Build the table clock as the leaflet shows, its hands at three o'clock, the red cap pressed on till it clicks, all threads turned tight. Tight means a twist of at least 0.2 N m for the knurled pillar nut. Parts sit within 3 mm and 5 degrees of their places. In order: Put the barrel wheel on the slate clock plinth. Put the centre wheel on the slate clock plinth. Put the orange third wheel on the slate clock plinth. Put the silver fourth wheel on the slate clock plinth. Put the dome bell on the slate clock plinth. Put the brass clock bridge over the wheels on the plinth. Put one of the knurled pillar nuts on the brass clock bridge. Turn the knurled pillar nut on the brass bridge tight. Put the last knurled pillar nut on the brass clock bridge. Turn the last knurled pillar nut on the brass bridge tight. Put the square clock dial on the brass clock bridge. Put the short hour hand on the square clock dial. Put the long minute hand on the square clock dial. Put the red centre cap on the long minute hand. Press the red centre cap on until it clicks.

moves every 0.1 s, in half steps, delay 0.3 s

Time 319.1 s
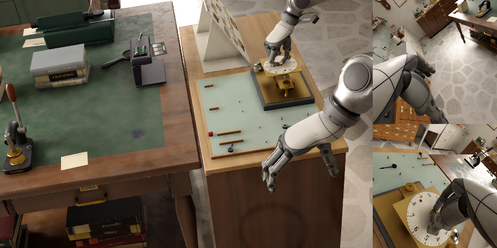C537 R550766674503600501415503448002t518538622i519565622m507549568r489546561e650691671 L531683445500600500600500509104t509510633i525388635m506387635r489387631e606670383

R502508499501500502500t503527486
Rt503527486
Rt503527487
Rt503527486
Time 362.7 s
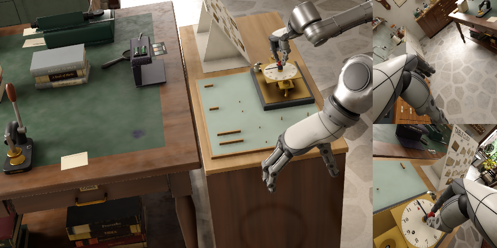C537 R550760674500600500442500582005t516535635i517565636m507548571r489545564e653710667 L531683445500600500600500509104t509510633i525388635m506387635r489387631e606670383

Rt499496500i499505500
Ri499504500
Rm500500502r500499503
Rt500500499m500501504r500499505
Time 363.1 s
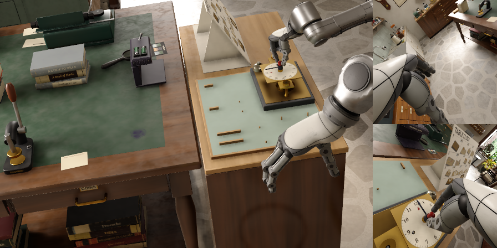C537 R550760674500600500442500582007t516534635i517566636m507548571r489545564e653710667 L531683445500600500600500509104t509510633i525388635m506387635r489387631e606670383

Rt500501500m499501504r500499505
Rm499501504r500499504
hold
Rm500500502r500500502
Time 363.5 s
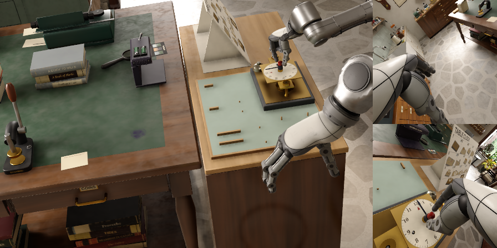C537 R550760674500600500442500582011t515531634i516570636m507548574r489544567e653710667 L531683445500600500600500509104t509510633i525388635m506387635r489387631e606670383

Rm500500502
R502488499
R502472499m500500502
R503470498t501505500i501495500m500499502
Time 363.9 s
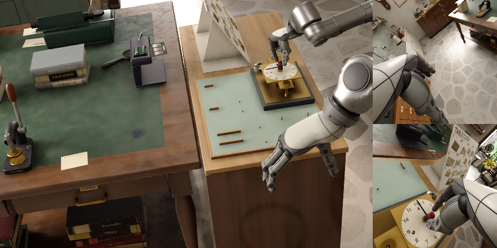C537 R550760674500600500442500582011t515532635i516570636m507548577r489544571e653710667 L531683445500600500600500509104t509510633i525388635m506387635r489387631e606670383

R503484498t501506500i501493500
Rt501506500i501493500m500499501
Rt501506500i501493500
Rt501505500i501493500
